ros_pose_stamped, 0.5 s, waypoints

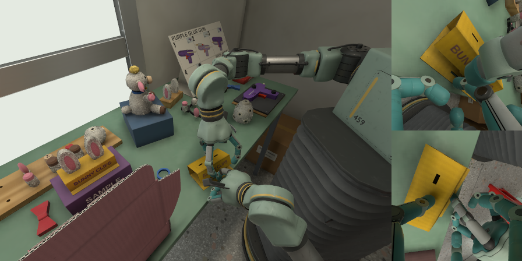R 496 -33 70, -15 27 -95, -47 83 31, 74, tips 0 -45 147, 39 22 146, -39 22 146. L 489 -17 11, 20 -75 -64, 16 -62 77, 11, tips 0 2 147, 17 -10 108, -17 -10 108. Base. Camera 617 318 516, -11 -74 -66, -99 12 2
right_pose: {position: {x: 0.4958, y: -0.0335, z: 0.0697}, orientation: {x: 0.251, y: -0.956, z: -0.150, w: 0.040}}
right_gripper: {position: 0.0736}
right_thumb: {thumb_x: 0.0000, thumb_y: -0.0448, thumb_z: 0.1470}
right_index: {index_x: 0.0388, index_y: 0.0224, index_z: 0.1462}
right_middle: {middle_x: -0.0389, middle_y: 0.0223, middle_z: 0.1463}
left_pose: {position: {x: 0.4889, y: -0.0167, z: 0.0113}, orientation: {x: 0.898, y: 0.116, z: 0.054, w: 0.422}}
left_gripper: {position: 0.0106}
left_thumb: {thumb_x: 0.0000, thumb_y: 0.0016, thumb_z: 0.1470}
left_index: {index_x: 0.0166, index_y: -0.0095, index_z: 0.1083}
left_middle: {middle_x: -0.0167, middle_y: -0.0096, middle_z: 0.1081}
base: {forward: 0.0000, left: 0.0000, turn_left: 0.000}

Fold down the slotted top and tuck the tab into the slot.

right_pose: {position: {x: 0.4927, y: -0.0285, z: 0.0593}, orientation: {x: 0.254, y: -0.955, z: -0.148, w: 0.041}}
right_gripper: {position: 0.0729}
right_thumb: {thumb_x: 0.0000, thumb_y: -0.0456, thumb_z: 0.1464}
right_index: {index_x: 0.0387, index_y: 0.0223, index_z: 0.1462}
right_middle: {middle_x: -0.0388, middle_y: 0.0221, middle_z: 0.1464}
left_pose: {position: {x: 0.4895, y: -0.0173, z: 0.0069}, orientation: {x: 0.898, y: 0.117, z: 0.053, w: 0.420}}
left_gripper: {position: 0.0118}
left_thumb: {thumb_x: 0.0000, thumb_y: -0.0035, thumb_z: 0.1450}
left_index: {index_x: 0.0162, index_y: -0.0100, index_z: 0.1084}
left_middle: {middle_x: -0.0166, middle_y: -0.0095, middle_z: 0.1089}
base: {forward: -0.0001, left: -0.0003, turn_left: 0.000}
